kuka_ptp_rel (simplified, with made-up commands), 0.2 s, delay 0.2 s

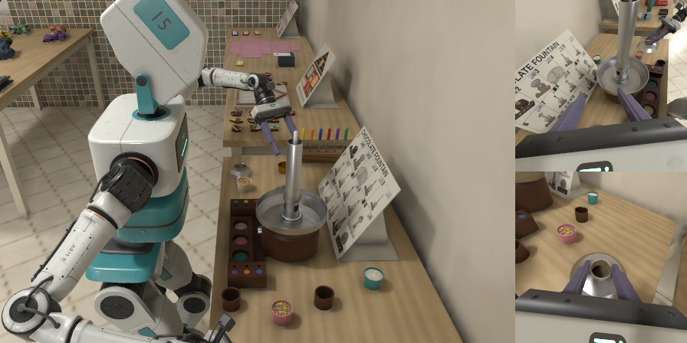R joints 127 128 -136 108 -74 50 -59, 373 -459 45, 65 40 -64, 52 -86 0, 53. L joints 98 79 -89 121 -66 50 -24, 458 185 256, 38 -66 -65, -87 -49 0, 78. Torso joints 331. Base. Camera 336 -1056 910, 1 86 -51, 100 -2 0

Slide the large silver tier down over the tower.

R: PTP_REL {A1 -1.80, A2 -1.70, A3 5.76, A4 4.56, A5 0.54, A6 3.63, A7 4.63}
R: GRIP(42.7)
L: PTP_REL {A1 -0.05, A2 0.01, A3 -0.03, A4 0.02, A5 -0.03, A6 -0.06, A7 -0.03}
